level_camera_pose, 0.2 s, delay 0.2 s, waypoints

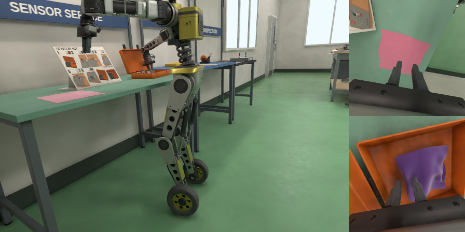R -215 160 2015, 23 97 -11, 88 -25 -41, 26. L -472 -35 1225, -11 98 -16, 82 0 -58, 25. Base. Camera 1011, -1 28 96, 100 5 0
R446540754523597489588475459026 L382491556489598484582500442025 B500500500

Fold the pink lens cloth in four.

R445539754522597490588476459029
